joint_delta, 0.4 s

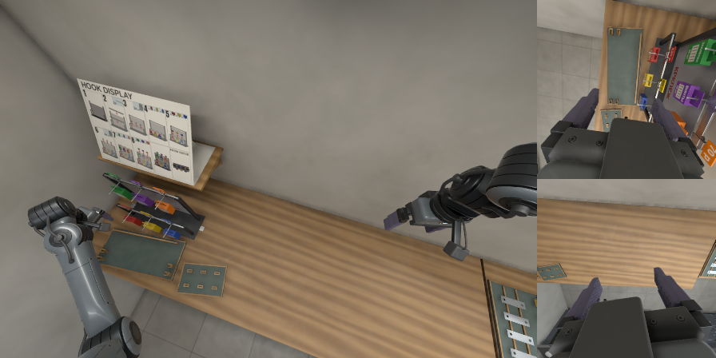R joints -34 127 24 125 -60 16 148, 391 -348 546, 0 0 -100, 0 -100 0, 94. L joints 2 15 38 98 7 -103 30, 355 607 358, 0 19 -98, 97 -25 -5, 94. Torso joints 752. Head 4 62. Camera 224 4 1066, 47 3 -88, 7 -100 0

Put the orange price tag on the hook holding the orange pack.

done
